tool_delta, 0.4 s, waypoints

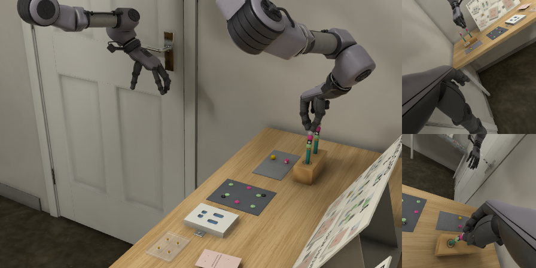R 303 535 1195, 0 100 -2, -55 1 83, 2, tips 15 39 125, 21 54 125, 5 58 126, -11 41 60, -27 39 55. L -177 563 1566, 0 100 -1, -94 0 35, 96, tips 15 12 123, 26 -105 124, 5 -106 125, -16 -106 122, -40 -102 103. Base. Camera 699, 0 42 91, 100 -1 0

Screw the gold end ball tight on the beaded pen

R499501500499500588498t500508497i500499500m500494497r500502497l500501498 L500500500500500500500 B500500500
